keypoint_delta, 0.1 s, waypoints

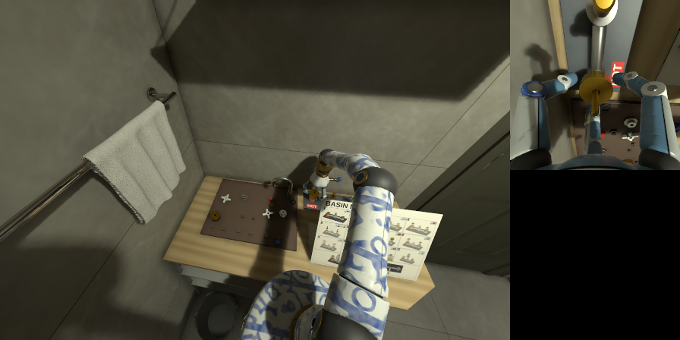R 318 758 588, 1 100 1, -60 2 -80, 60, tips 0 -38 147, 33 19 146, -33 19 147. Base. Camera 834, 0 71 71, 100 0 0

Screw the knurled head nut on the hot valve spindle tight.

R500500499491501505505500495i500500500m500501500 B500500501
